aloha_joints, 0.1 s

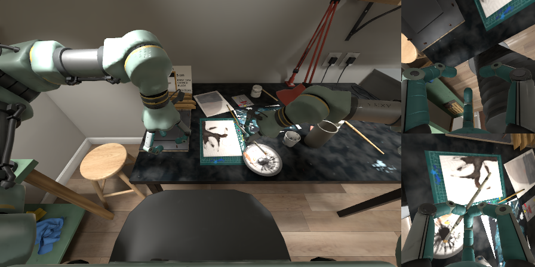R joints 105 60 -110 125 -113 56 -92, 479 -187 867, 35 42 -83, 81 -58 5, 4, tips 0 -14 132, 7 4 132, -7 4 132. L joints 105 30 -86 122 -110 113 -35, 379 97 940, 0 0 -100, -1 -100 0, 46, tips 0 31 133, 27 -15 133, -27 -15 132. Torso joints 244. Base. Head 0 47. Camera 105 -2 1279, 68 0 -74, -1 -100 0
[1.835, 0.531, -1.507, 2.134, -1.923, 1.975, -0.610, 0.32, 0.000, 0.031, 0.133, 0.027, -0.015, 0.133, -0.027, -0.015, 0.132, 1.828, 1.044, -1.913, 2.185, -1.977, 0.979, -1.598, 0.03, 0.000, -0.014, 0.132, 0.007, 0.004, 0.132, -0.007, 0.004, 0.132, 0.244, 0.000, 0.000, 0.000, -0.008, 0.824]

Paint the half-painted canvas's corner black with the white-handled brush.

[1.839, 0.531, -1.505, 2.133, -1.920, 1.978, -0.612, 0.32, 0.000, 0.031, 0.133, 0.026, -0.015, 0.133, -0.026, -0.015, 0.133, 1.736, 1.021, -1.965, 2.164, -2.091, 0.879, -1.517, 0.00, 0.000, -0.011, 0.131, 0.003, 0.002, 0.129, -0.003, 0.002, 0.129, 0.242, 0.000, 0.000, 0.000, -0.008, 0.824]
